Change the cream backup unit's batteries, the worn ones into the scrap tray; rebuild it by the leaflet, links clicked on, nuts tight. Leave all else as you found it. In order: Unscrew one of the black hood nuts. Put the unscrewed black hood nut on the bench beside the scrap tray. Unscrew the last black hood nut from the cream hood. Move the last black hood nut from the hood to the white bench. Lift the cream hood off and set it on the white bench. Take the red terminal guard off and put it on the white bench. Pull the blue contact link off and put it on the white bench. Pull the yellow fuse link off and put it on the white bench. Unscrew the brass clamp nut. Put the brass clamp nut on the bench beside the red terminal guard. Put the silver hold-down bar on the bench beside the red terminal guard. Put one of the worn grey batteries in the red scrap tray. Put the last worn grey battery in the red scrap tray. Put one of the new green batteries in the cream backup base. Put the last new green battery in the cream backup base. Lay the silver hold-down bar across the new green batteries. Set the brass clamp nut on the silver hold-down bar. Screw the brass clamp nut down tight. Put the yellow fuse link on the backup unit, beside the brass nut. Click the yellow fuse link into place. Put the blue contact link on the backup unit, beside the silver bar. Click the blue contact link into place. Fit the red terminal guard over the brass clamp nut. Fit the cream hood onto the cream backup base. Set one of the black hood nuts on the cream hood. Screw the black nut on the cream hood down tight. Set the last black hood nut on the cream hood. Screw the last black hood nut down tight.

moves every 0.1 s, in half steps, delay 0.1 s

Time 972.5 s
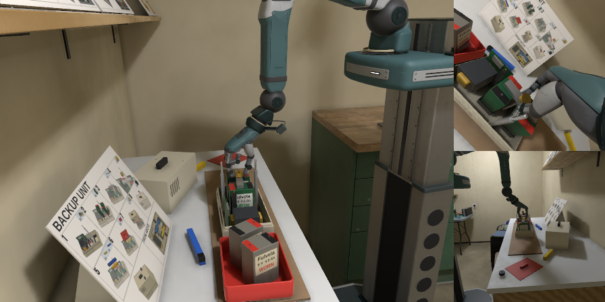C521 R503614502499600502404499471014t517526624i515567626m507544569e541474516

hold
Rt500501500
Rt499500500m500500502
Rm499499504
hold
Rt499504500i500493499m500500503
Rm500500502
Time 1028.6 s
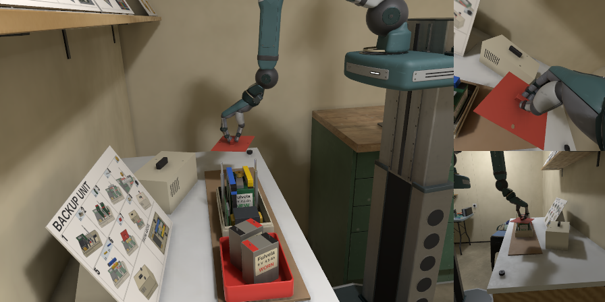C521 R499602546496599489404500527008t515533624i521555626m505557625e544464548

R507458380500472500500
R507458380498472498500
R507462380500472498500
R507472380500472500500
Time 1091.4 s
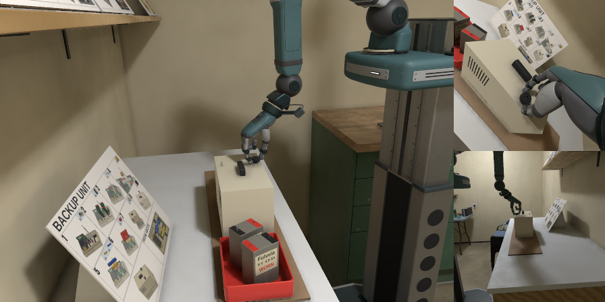C521 R516604503500600502405501469012t504528624i528566626m507545570e547463516

Rt508512499i495488497
Rt510512499i493487497
Rt510507499i493490497
Rt510507499
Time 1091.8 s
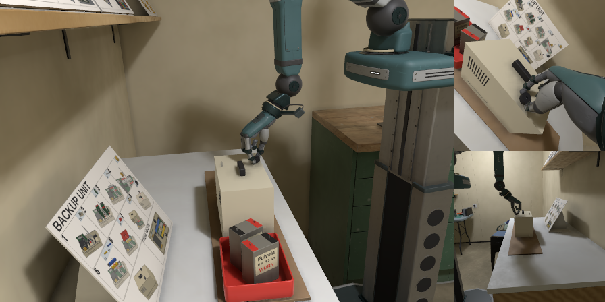C521 R516604503500600502405501469001t503536624i529559625m507545570e547463516

Rt511507498i494491496
Rt511508498i494490496
Rt511509497i493490496
Rt511510496i493489495
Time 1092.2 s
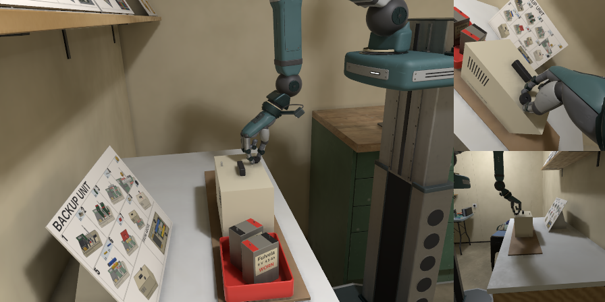C521 R516604503500600502405501469005t507533624i525561626m507545570e547463516

Rt510512496i494488496
Rt509513496
Rt507513496
Rt502498500i499501500
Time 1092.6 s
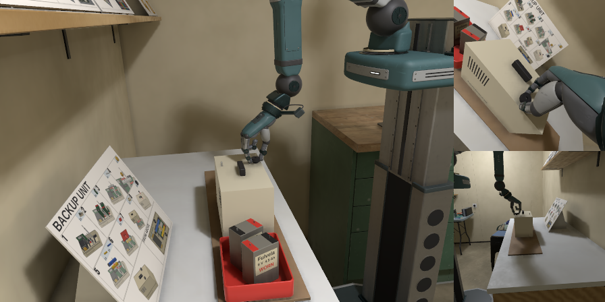C521 R516604503500600502405501469009t515531624i516564626m507545569e547463516

Rt501495500i499504500
Rt500495500
Rt495497500i505502500
Rt488501500i511499500
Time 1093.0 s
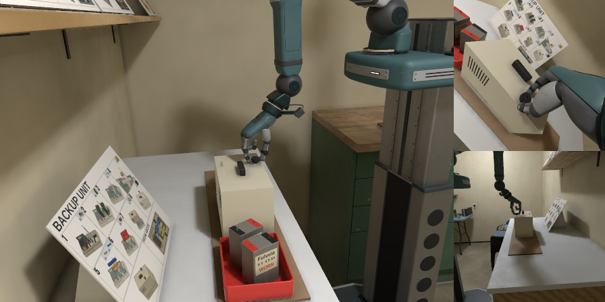C521 R516604503500600502405501469014t517527624i515567626m507545570e547463516

Rt484505500i515495500
Rt487508499i511493499
Rt496509500i504491499
Rt505511499i496489498
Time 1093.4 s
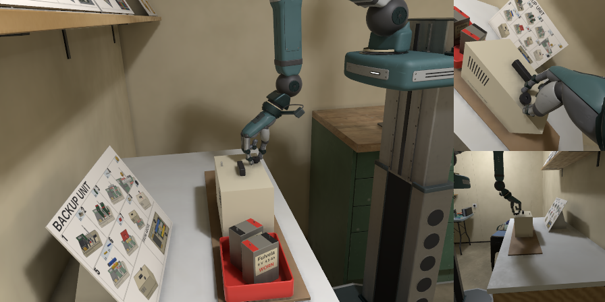C521 R516604503500600502405501469009t501530624i530564626m507545570e547463516

Rt510513499i493487497
Rt511507499i494490497
hold
Rt510507498i494491496
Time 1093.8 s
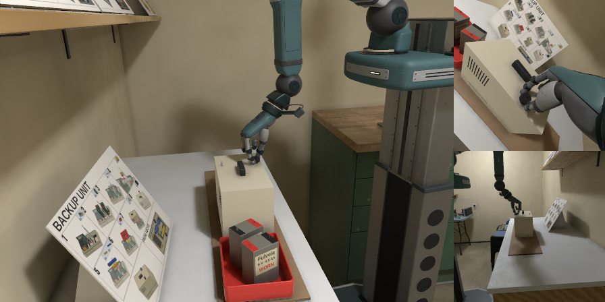C521 R516604503500600502405501469001t503536624i528559626m507545570e547463516

Rt511508498i494491496
Rt511508497i493490496
Rt512509497i494489496
Rt512511496i494488495
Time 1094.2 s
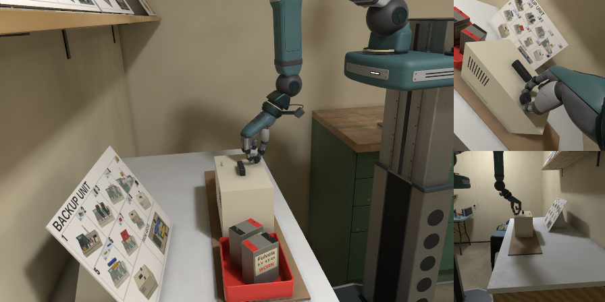C521 R516604503500600502405501469005t507533624i524562626m507545570e547463516

Rt511512496i495488496
hold
Rt504499500i498500500
Rt502496500i499503500
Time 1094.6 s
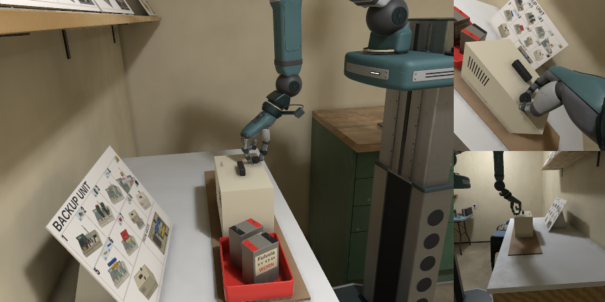C521 R516604503500600502405501469010t515530624i515564626m507545570e547463516

Rt502495500i500504500
Rt497497499i502503499
Rt490500499i509500499
Rt485504500i514496500
